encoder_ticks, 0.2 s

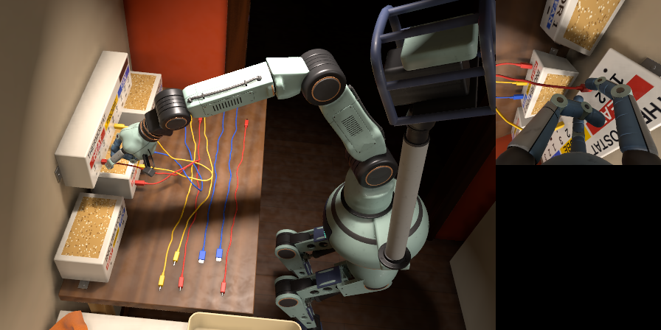R joints -16 18 77 -20 39 27, 656 130 198, 61 -1 -79, 79 -2 61, 31, tips 0 28 102, 18 10 147, -18 11 147. Torso joints 148. Base. Camera 345 938 1129, -2 -67 -74, -100 -5 7
1871,2247,2926,1820,2492,2359,31,0,28,102,18,10,147,-18,11,147,148,0,0,2048

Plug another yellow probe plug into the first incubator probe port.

1862,2221,2935,1838,2512,2335,31,0,28,102,18,10,147,-19,10,147,148,0,0,2048
